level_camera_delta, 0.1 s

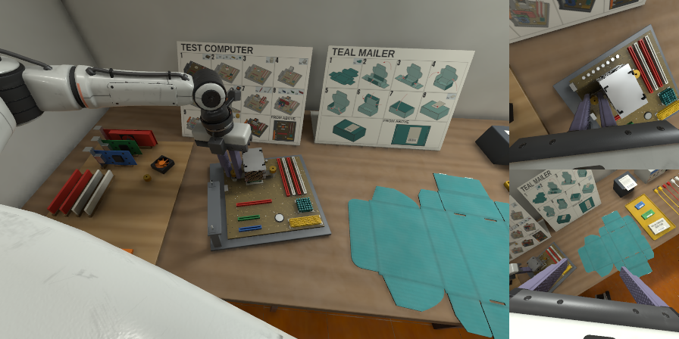R 320 139 110, 14 91 40, 71 19 -68, 128. L -59 477 389, 12 99 2, 96 -11 -27, 19. Base. Camera 528, 0 77 64, 100 0 0

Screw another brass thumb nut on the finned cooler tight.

R500500500 L498500499507556501494 B500500500
